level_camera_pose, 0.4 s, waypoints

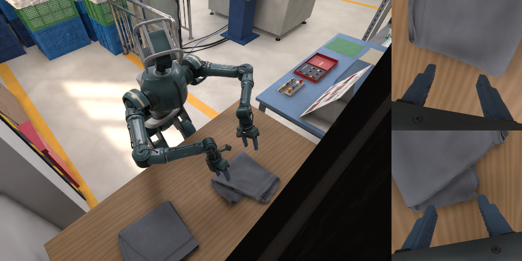R 89 1015 555, 32 91 -25, 66 -40 -64, 58. L 255 1008 730, 26 90 -34, -64 42 65, 59. Base. Camera 1945, -4 76 65, 100 5 0
R522754389532591475566460436058 L564752432526590466436542565059 B500500500

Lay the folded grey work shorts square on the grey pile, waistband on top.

R518767403508599491569488429064 L549766434510599490431514571062
